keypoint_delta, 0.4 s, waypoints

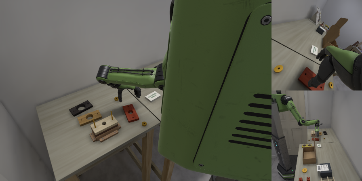R -50 592 692, 5 100 3, 88 -5 46, 80, tips 15 -1 124, 21 94 126, 4 94 125, -12 94 122. Base. Camera 686, -1 62 78, 100 2 0

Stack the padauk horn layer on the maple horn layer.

R509539469493498513495502487t500500500i500500500m500500500r500499500 B500500500
